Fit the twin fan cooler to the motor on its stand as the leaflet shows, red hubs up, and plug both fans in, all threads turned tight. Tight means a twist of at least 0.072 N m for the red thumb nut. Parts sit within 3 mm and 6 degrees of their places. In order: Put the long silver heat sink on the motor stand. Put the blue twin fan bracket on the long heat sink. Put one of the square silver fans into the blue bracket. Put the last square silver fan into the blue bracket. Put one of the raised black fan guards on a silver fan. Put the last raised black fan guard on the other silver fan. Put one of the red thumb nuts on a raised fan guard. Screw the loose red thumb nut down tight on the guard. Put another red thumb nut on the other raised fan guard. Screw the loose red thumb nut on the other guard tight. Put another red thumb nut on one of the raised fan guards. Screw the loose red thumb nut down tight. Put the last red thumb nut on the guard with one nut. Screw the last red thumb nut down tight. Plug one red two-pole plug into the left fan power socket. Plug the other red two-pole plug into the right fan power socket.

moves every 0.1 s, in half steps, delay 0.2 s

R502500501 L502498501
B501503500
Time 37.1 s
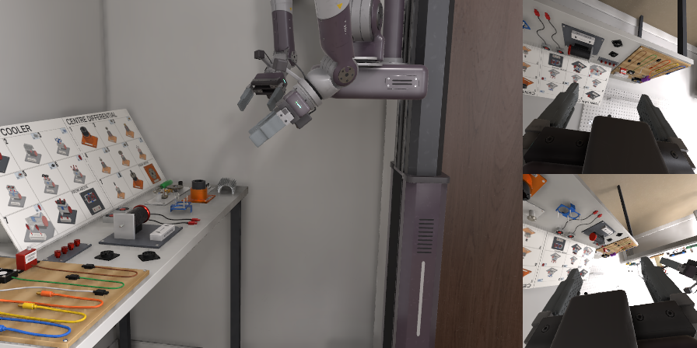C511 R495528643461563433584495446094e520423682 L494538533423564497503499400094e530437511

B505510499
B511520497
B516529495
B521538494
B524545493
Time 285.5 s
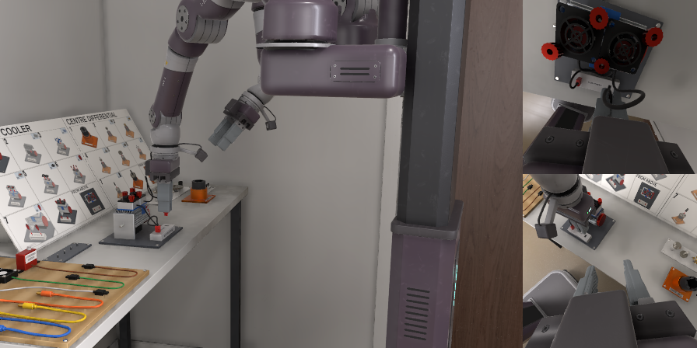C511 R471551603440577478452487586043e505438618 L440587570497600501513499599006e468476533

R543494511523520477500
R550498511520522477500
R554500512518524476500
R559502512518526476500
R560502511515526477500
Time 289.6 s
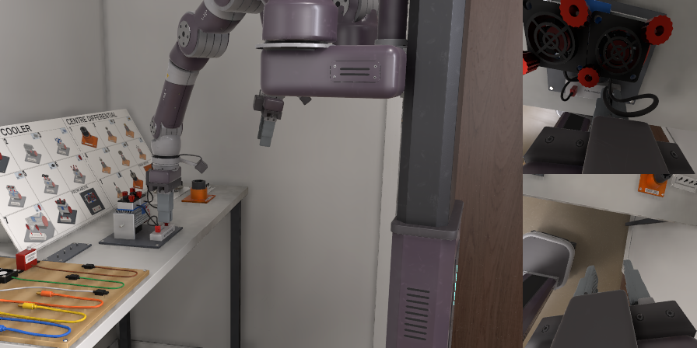C511 R502550611483597519488479597043e504425607 L440593570496600501519500598006e469484532

L502500501
L501500503
L499500502
L497500501
L496500499
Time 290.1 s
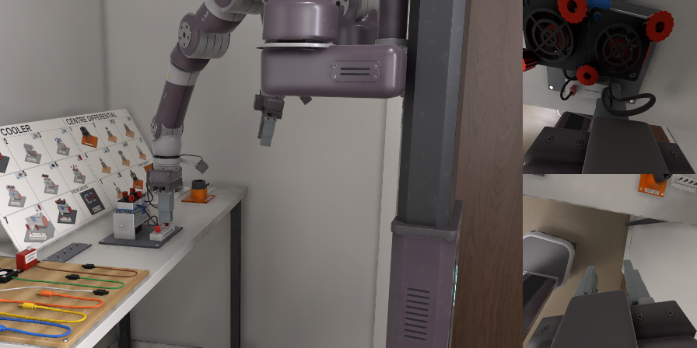C511 R502550610483597519488479597043e504425607 L440593570496600500519501598006e469484532

L495498497
L496498495
L497498493
L500498493
L502498494
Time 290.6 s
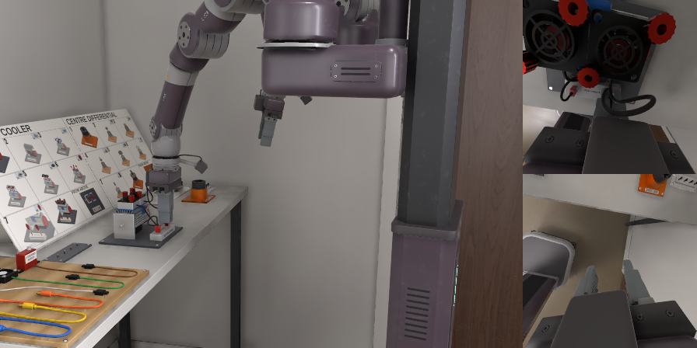C511 R502550611483597519488479597043e504425607 L440594570497600501519500598006e469484532

L503498495
L505498496
L502500497
L499502497
L499506497
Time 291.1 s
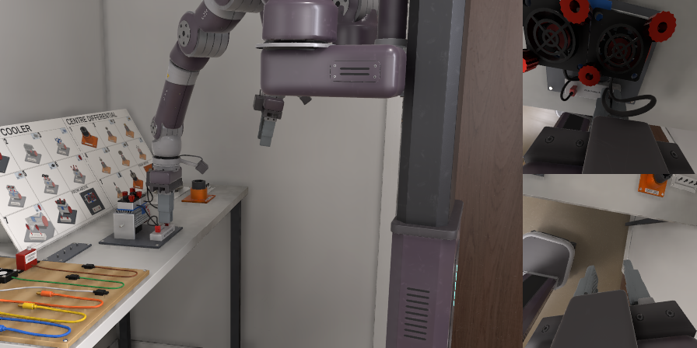C511 R502550611483597519488479597043e504425607 L440594570496600501519500598006e469484532

L499510497
L499512497
L499512497
hold
hold
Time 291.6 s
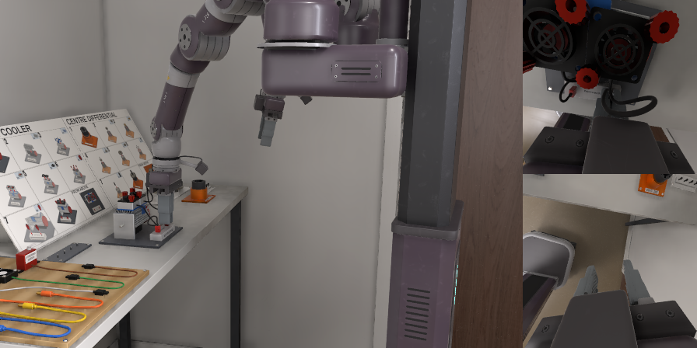C511 R502550610483597519488479597043e504425607 L440594570497600501519500598006e469485532

hold
L499510497
L499512497
hold
hold
L499506497
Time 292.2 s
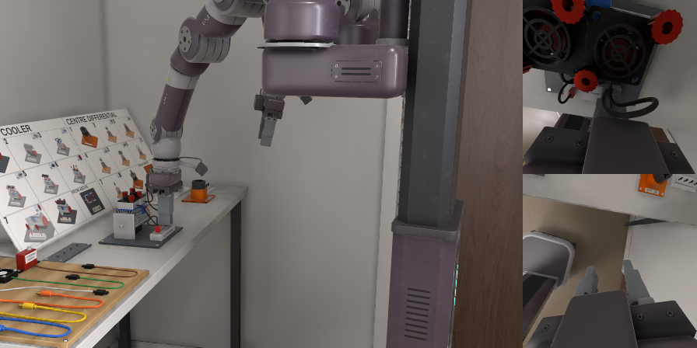C511 R502550610483597519488479597043e504425607 L440595570497600500519500598006e469487532

L499500497
L499498497
L499498497502500501514
R502498497
hold
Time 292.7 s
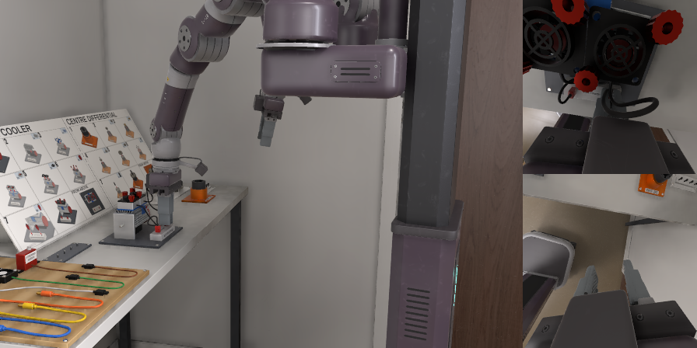C511 R502550611483597519488479597043e504425607 L440595570497600500519500598006e469486532

L501498498
L501494498
L501470498
L502442497502502501506
L503418495503504502500
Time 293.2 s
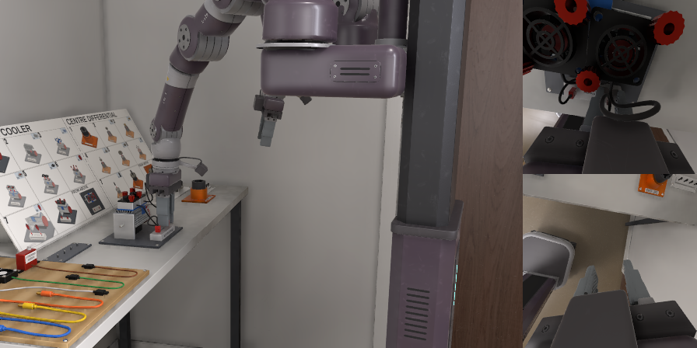C511 R502550611483597519488479597043e504425608 L440595570496600501519500598020e469485532

L502402494507506504508
L500394493508508505500
L501390491508510505507
L503390485508510505500
L505396474509510508500
